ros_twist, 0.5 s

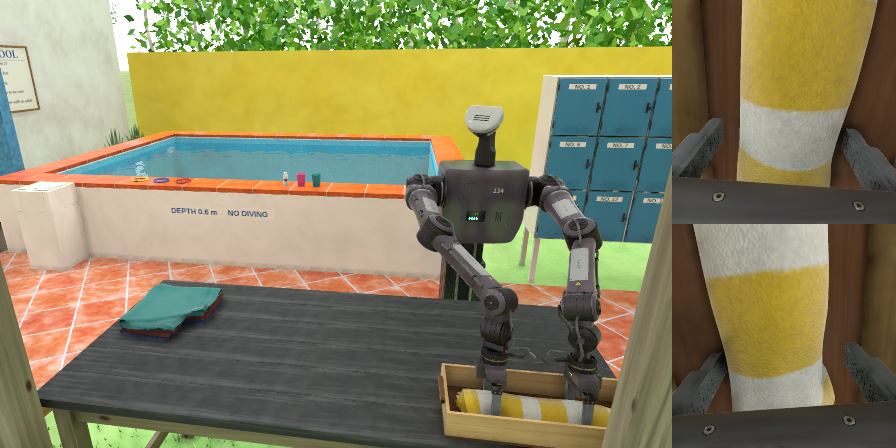R 669 -84 36, 22 -3 -97, 97 -10 23, 104. L 693 131 36, 22 -2 -97, -97 10 -22, 104. Base. Camera 1661 -443 898, -94 -5 -34, -5 100 -1

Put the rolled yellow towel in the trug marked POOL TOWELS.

right_twist: {linear: {x: -0.013, y: 0.001, z: 0.078}, angular: {x: 0.00, y: 0.00, z: 0.00}}
right_gripper: {position: 0.104}
left_twist: {linear: {x: -0.015, y: 0.001, z: 0.077}, angular: {x: 0.00, y: 0.00, z: 0.00}}
left_gripper: {position: 0.104}
cmd_vel: {linear: {x: 0.000, y: 0.000}, angular: {z: 0.000}}
